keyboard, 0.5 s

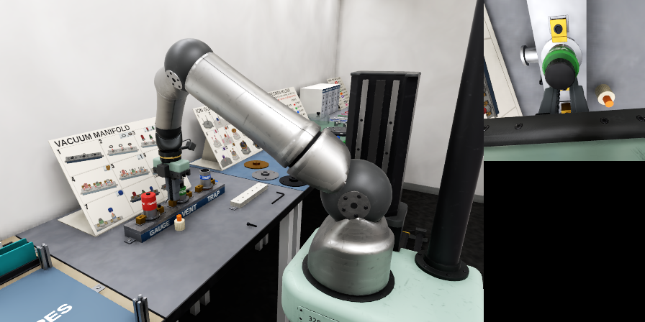R -219 424 941, -1 100 0, 85 0 -53, 12. Base. Camera 494, 0 31 95, 100 1 0

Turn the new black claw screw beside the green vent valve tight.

> a7 s19 B 0 0 -0.1
